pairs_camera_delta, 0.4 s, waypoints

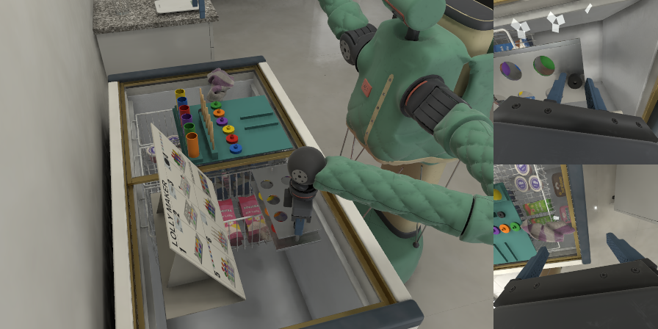R -188 -607 1614, 0 74 67, -32 -63 70, 110. L 137 156 1082, 0 74 67, -12 67 -73, 36. Base. Camera 906, 0 -74 -67

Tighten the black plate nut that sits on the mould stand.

R: position x=+0 y=+0 z=+0 | L: position x=+0 y=+0 z=+1 rotation rx=+0.0 ry=-39.0 rz=-35.3 | base forward=+0 left=+0 turn_left=+0.0
